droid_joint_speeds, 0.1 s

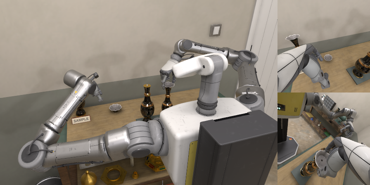R joints 87 58 -56 110 127 -74 -37, 530 -67 1041, 0 0 -100, -34 94 0, 38, tips 12 13 134, 16 86 135, 7 48 68, -11 47 60. L joints 22 74 8 133 85 -76 62, 531 318 1035, 0 -50 -87, -100 0 0, 30, tips 14 -19 122, 16 -83 124, 7 -47 80, -11 -44 71. Torso joints 605. Base. Camera -466 381 1593, 85 -23 -48, -27 -96 -3

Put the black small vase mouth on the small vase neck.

[0.00, 0.00, 0.00, 0.00, 0.00, 0.00, 0.00, 0.78, 0.000, -0.049, 0.010, -0.008, 0.049, 0.006, 0.000, 0.000, 0.000, 0.000, 0.000, 0.000, 0.00, 0.00, 0.00, 0.00, 0.00, 0.00, 0.00, 0.71, 0.000, 0.000, 0.000, 0.000, 0.000, 0.000, 0.000, 0.000, 0.000, 0.000, 0.000, 0.000, 0.000, 0.000, 0.000, 0.00]
